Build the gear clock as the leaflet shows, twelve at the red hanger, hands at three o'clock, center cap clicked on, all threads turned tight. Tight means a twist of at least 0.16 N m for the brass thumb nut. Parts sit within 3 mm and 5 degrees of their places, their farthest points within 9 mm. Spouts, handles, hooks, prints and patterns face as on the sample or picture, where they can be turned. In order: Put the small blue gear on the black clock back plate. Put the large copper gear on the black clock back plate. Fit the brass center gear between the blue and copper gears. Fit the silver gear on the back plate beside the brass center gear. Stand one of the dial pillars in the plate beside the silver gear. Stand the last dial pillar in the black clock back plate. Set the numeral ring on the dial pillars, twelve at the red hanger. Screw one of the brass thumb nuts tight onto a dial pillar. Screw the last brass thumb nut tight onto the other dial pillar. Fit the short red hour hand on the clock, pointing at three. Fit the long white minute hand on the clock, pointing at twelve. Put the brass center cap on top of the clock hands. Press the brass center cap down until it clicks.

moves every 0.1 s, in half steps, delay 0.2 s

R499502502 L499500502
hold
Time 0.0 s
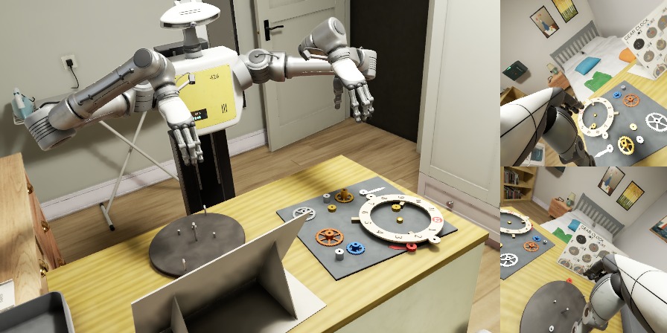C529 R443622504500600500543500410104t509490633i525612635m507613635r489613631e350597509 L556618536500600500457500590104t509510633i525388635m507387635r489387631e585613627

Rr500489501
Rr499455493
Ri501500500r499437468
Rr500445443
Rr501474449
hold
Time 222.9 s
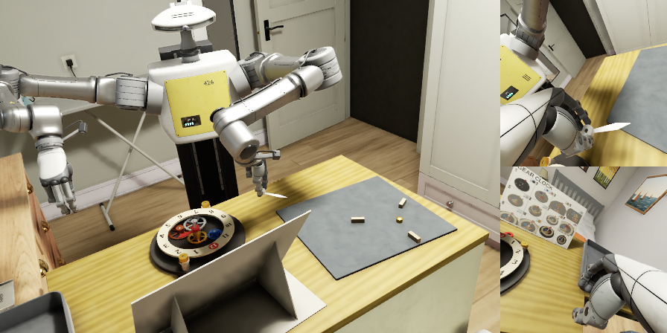C529 R364639477500600500527500404038t514523634i526578635m507578636r489543571e295577561 L482659505500600500483500401016t516467634i526434635m506435635r489454560e530587536

L394500470499530502500t499489497e372488470
L394502470497530501500t499489497i499506499e372496479
L397506469497530501500t499489497e374514484
L405516471497524501500t499489497e382528490
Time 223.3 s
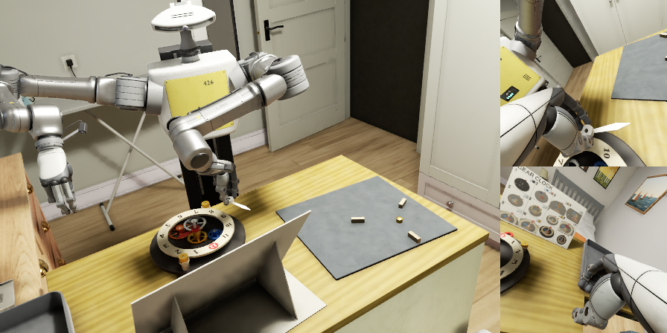C529 R364639477501600500527500404038t514523634i526578635m507578636r489543571e295577561 L459659497500600501461501408016t516467634i526434635m506435635r489454560e503587529

L420526476497516501500t499489497e396532498
L451536487t499489497
L479538494497502501500t499489497
L496526498t499489497
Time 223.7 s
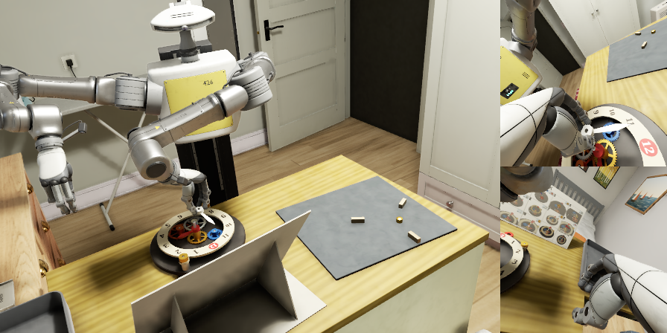C529 R364639477501600500527500404038t514523634i526578635m507578636r489543571e295577561 L440663491500600500447500415016t516467634i526434636m506435635r489454560e483594528

Lt499489497
Lt499489497
Lt499489497
Lt498489497m501504498
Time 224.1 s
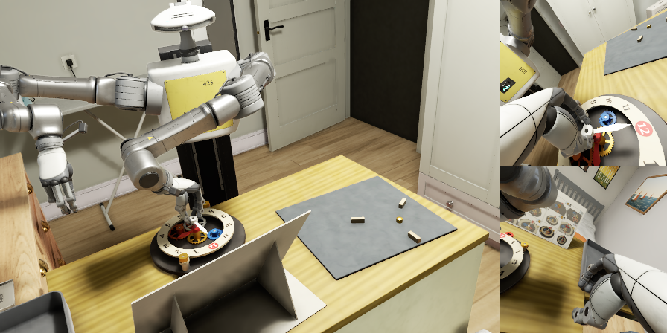C529 R364639477501600500527500404038t514523634i526578635m507578636r489543571e295577561 L438667490500600500447500415016t516467634i526434636m506435635r489454560e482597528

Lt498489497
L504500504t498489497
Lt498489497
Lt498489497
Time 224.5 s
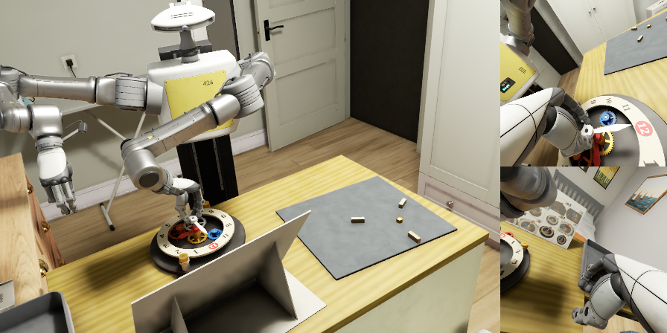C529 R364639477501600500527500404038t514523634i526578635m507578636r489543571e295577561 L438667490500600499447500415017t516467634i526434636m507434635r489454560e482596528

Lt498489497
Lt498489497
Lt498489497
L504502502500504500500t498489497
L502504501501510498500t498489497
L502508501501512498500t498489497
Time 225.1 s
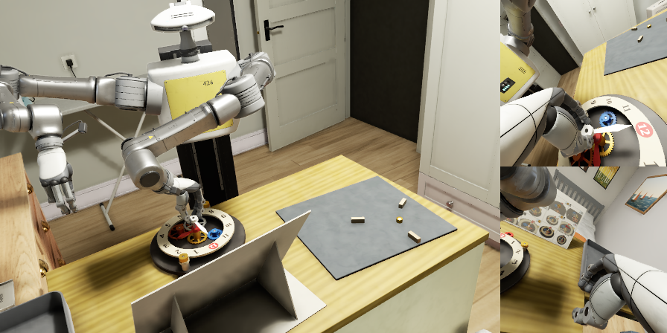C529 R364639477501600500527500404038t514523634i526578635m507578636r489543571e295577561 L439667491500600500446500416017t516467634i526434636m507434635r489454560e482596528

L501510503t498489497
L501512503t498489497
L501512503t498489497
L503512504t498489497
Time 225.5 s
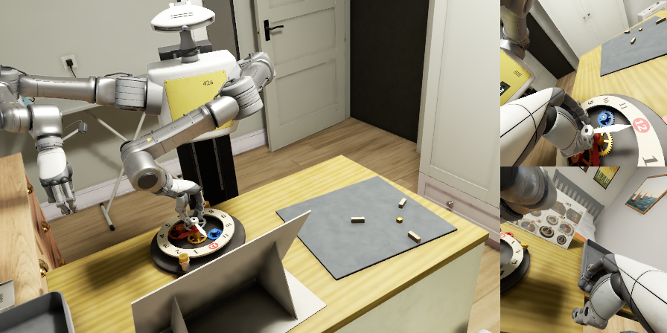C529 R364639477501600500527500404038t514523634i526578635m507578636r489543571e295577561 L438669490501600500442501419017t516467634i526434636m507434635r489454560e481598528

L503510504t498489497
L503510504t498489497
L503512504t498489497i499506498
L503512504t498489497
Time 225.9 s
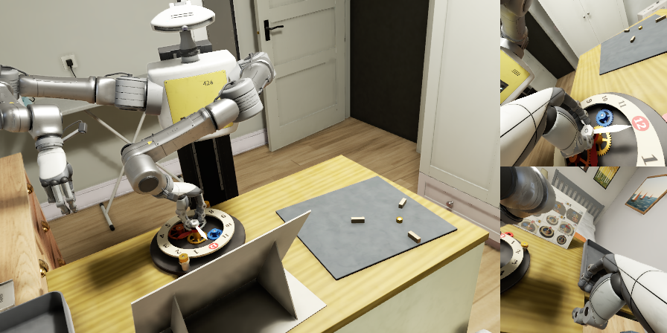C529 R364639477501600500527500404038t514523634i526578635m507578636r489543571e295577561 L438671490501600500442501419017t516467634i526434636m507435635r489454560e481599528

L501512503t498489497m499504499
L501508503t498489497
Lt498489497
L503504504t498489497
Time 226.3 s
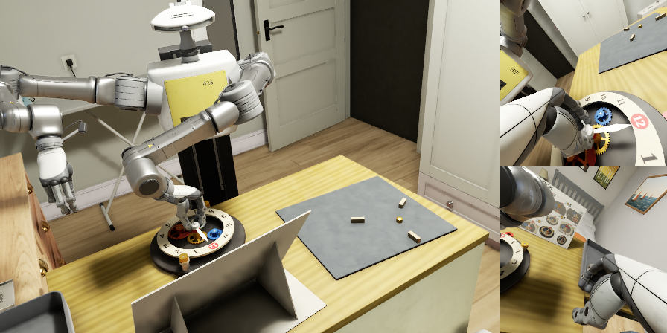C529 R364639477501600500527500404038t514523634i526578635m507578636r489543571e295577561 L438673490501600500442501419016t516467634i526434635m506435635r489454560e480601528

Lt498489497
Lt498489497
L501504503499494502500t498489497
L501504503499482502500t498489497e497498501
L503504504499478502500t498489497
Lt498489497
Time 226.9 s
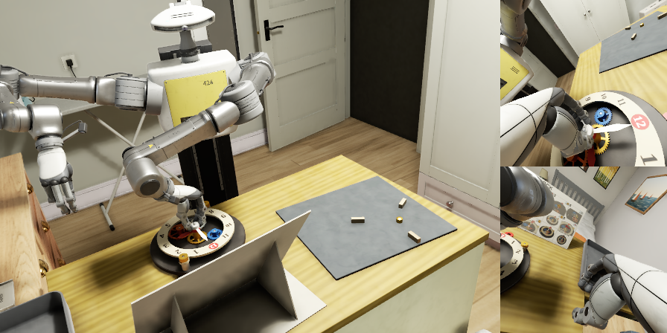C529 R364639477501600500527500404038t514523634i526578635m507578636r489543571e295577561 L438673490500600500446500416016t516467634i526434635m506435635r489454560e481601528

Lt498489497
Lt498489497
Lt498489497
Lt499494498i499503499m500502499
L503500504t500499500i500501500m500501500
Lt500501500i500499500m500499500
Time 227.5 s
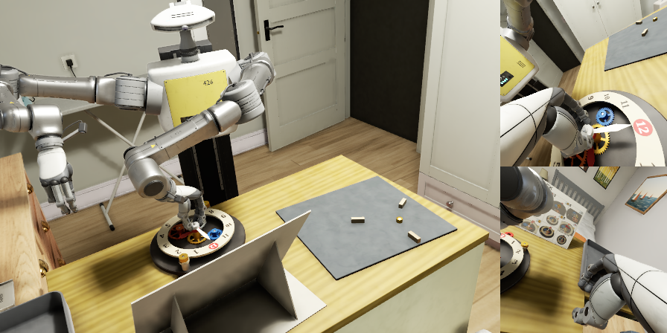C529 R364639477501600500527500404038t514523634i526578635m507578636r489543571e295577561 L438673490500600499451500413016t516467634i526434635m506435635r489454560e482600528

L503500504
Lt500501500i500499500m500498500
Li500498500m500498500
Lt499504500i500494500m500494500
Lt499506500i500493500m500493500r500502505
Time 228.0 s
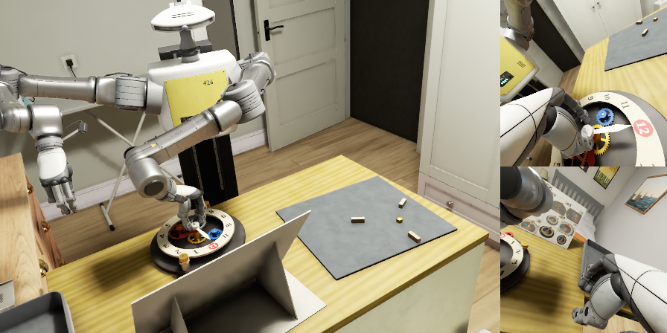C529 R364639477501600500527500404038t514523634i526578635m507578636r489543571e295577561 L439673490500600499451500413021t515470634i526433636m506433635r489454560e482600528

L501488503t499504500r500501506
L501466503t500501500r500501506
L502440501t500498500r500501506e492460503
L502416501r500501505e490446506
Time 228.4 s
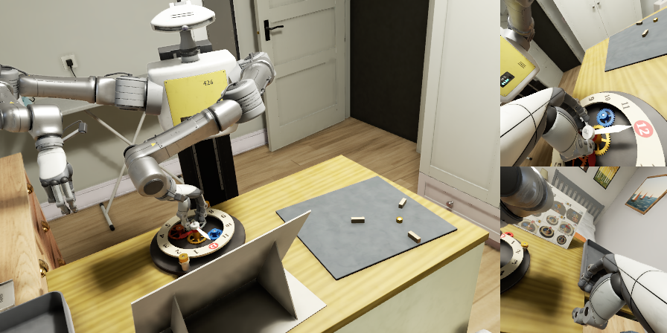C529 R364639477501600500527500404038t514523634i526578635m507578636r489543571e295577561 L439670490500600499451499413032t514474634i526426636m506426635r489455566e483598528

L503408504501500498500e491446509
L504414504i499500500e493452510
L523430503502494501500e510456507
L554450504502486501500e542462505
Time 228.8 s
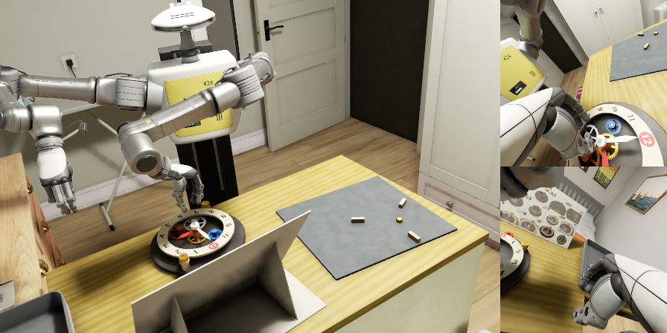C529 R364639477501600500527500404038t514523634i526578635m507578636r489543571e295577561 L439651490501600500451500413031t515473634i526426636m506426635r489456571e483587529

L574468503500476500500e563468504
L579486503500468500500e567480504
L572496504500462500500e564490505
L564500505502462501500e561494508
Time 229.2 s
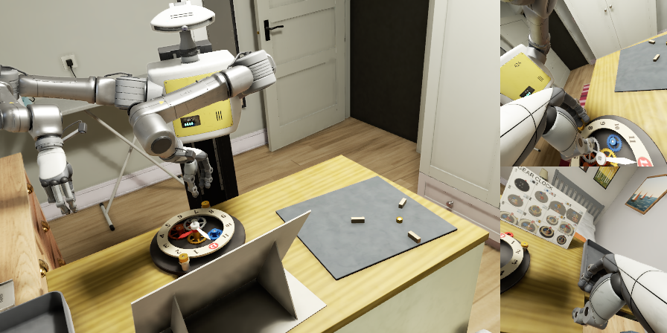C529 R364639477501600500527500404038t514523634i526578635m507578636r489543571e295577561 L452644490500600500466500406031t515473634i525426636m506426635r489456571e496580530

L560500505500462500500
L561500503500462500500
L563500504500462500500
L563502504502462501500e555492516
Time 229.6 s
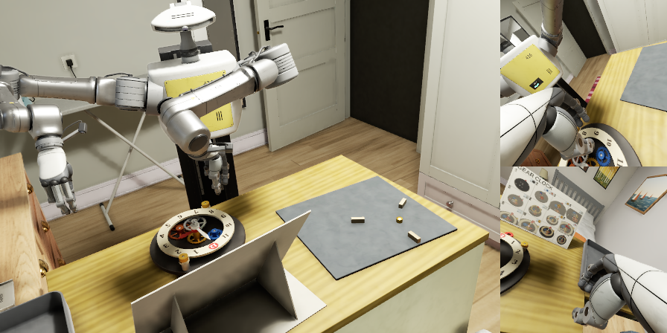C529 R364639477501600500527500404038t514523634i526578635m507578636r489543571e295577561 L465643491500600499493500400031t515473634i525426636m506426635r489456571e510579533

L563500504500462500500
L561500503500462500500
L560500505500462500500
L560502505500464500500e549494522
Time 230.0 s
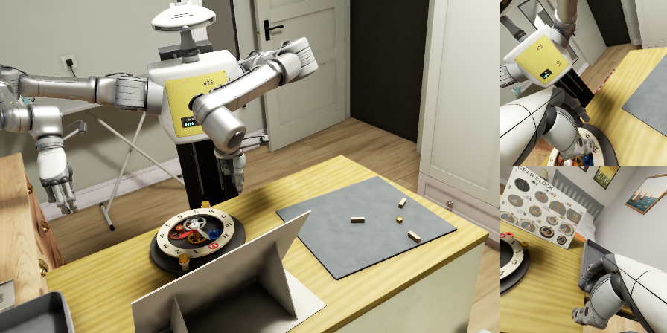C529 R364639477501600500527500404038t514523634i526578635m507578636r489543571e295577561 L478643491500600500522500402031t515473634i525426636m506426635r489456571e524577537

L563502504500462500500e548492524
L561500503500462500500e547494526
L561500503500462500500e547496526
L563500504500462500500e547494528
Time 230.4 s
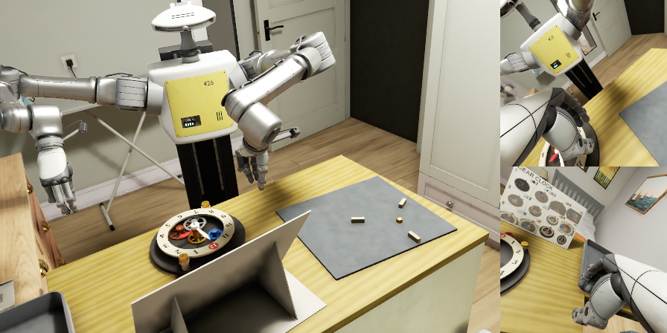C529 R364639477501600500527500404038t514523634i526578635m507578636r489543571e295577561 L490643491500600500548500412031t515473634i525426636m506426635r489456571e536576543

L563500504500462500500e545494531
L560502505500462500500e545500531
L560502505500462500500e551514532
L561500503499464502500
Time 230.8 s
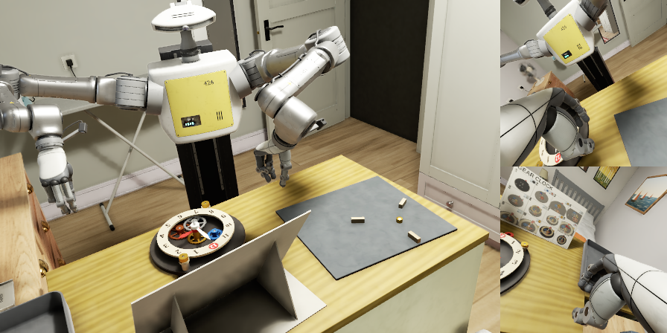C529 R364639477501600500527500404038t514523634i526578635m507578636r489543571e295577561 L503643492501600500570500429031t515473634i525426636m506426635r489456571e546575550

L563500504499464502500
L563502504500462500500e545514536
L561502503500462500500e544516537
L560502505500462500500
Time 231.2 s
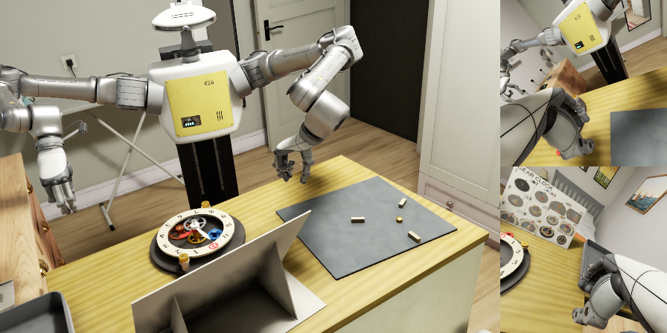C529 R364639477501600500527500404038t514523634i526578635m507578636r489543571e295577561 L516643492500600500587500451031t515473634i525426636m506426635r489456571e558578558

L561500503498462499500
L561502503498462499500
L561500503500462500500
L561500503500462500500e521492535
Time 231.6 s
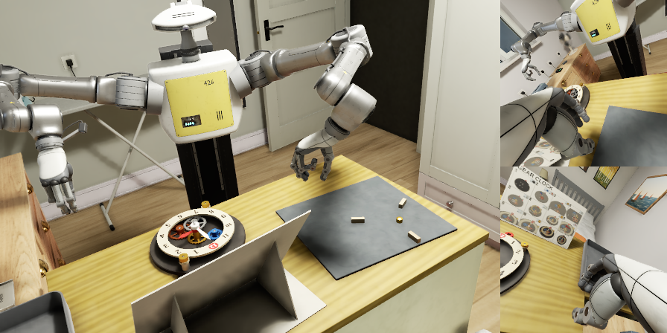C529 R364639477501600500527500404038t514523634i526578635m507578636r489543571e295577561 L529643492500600500597500477031t515473634i525426636m506426635r489456571e566579566

L560502505500462500500e519490534
L560502505498462499500e521492535
L560502505498462499500e520494532
L561502503500464500500e516496530
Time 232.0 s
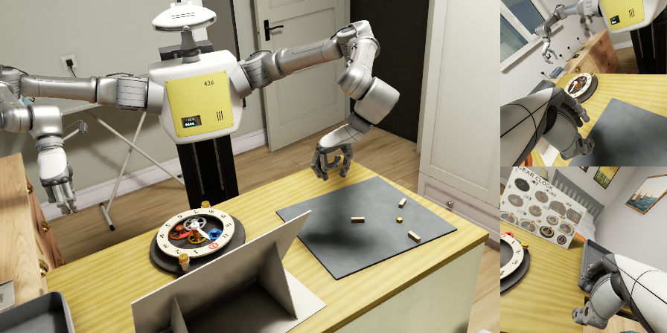C529 R364639477501600500527500404038t514523634i526578635m507578636r489543571e295577561 L542643492500600500600500506031t515473634i525426636m506426635r489456571e571578575

L561504503500464500500e514498529
L561506503500462500500e513496531
L558506504498462499500
L558508504498462499500
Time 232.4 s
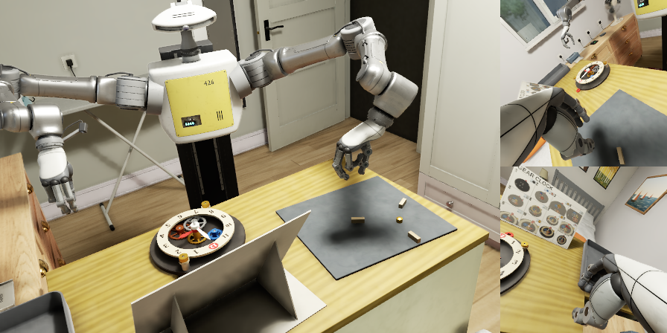C529 R364639477501600500527500404038t514523634i526578635m507578636r489543571e295577561 L555644493500600501595500533031t515473634i525426636m506426635r489456571e575578582

L558510504498462499500
L558512504500462500500
L558516504500462500500e506496519
L559520503498462499500e505496516
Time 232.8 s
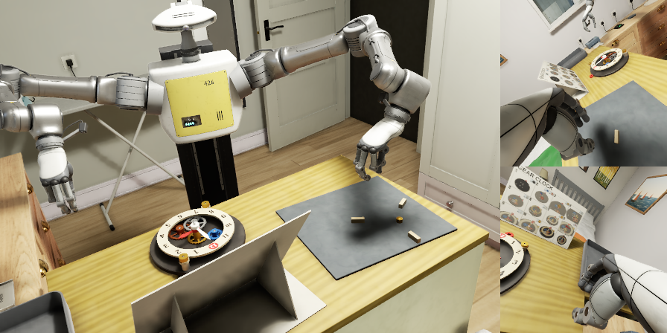C529 R364639477501600500527500404038t514523634i526578635m507578636r489543571e295577561 L567646493500600500582500558031t515473634i525426636m506426635r489456571e578578589

L559530503498462499500e506502514
L563546504500464500500e507512508
L555568505501472498500e506522496
L537590503499484497500e504532487
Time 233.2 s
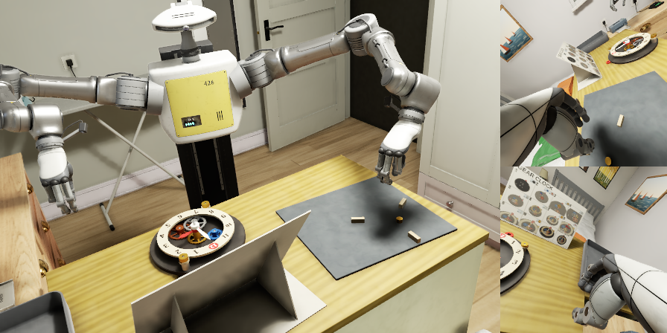C529 R364639477501600500527500404038t514523634i526578635m507578636r489543571e295577561 L580652493499600500563500578031t515473634i525426636m506426635r489456571e580579592

L517600502498492499500e503538481
L504598502
L499582502
L498564504
